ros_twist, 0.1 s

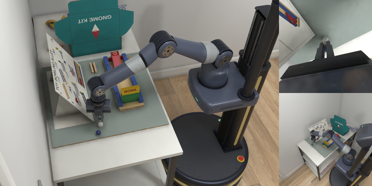R 687 115 71, -1 -1 -100, -97 26 0, 9. Base. Camera 824 1198 1409, -20 -65 -73, -96 27 2

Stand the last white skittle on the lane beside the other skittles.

twist: {linear: {x: -0.017, y: -0.031, z: 0.121}, angular: {x: 0.00, y: 0.00, z: 0.00}}
gripper: {position: 0.000}
cmd_vel: {linear: {x: 0.000, y: 0.000}, angular: {z: 0.00}}
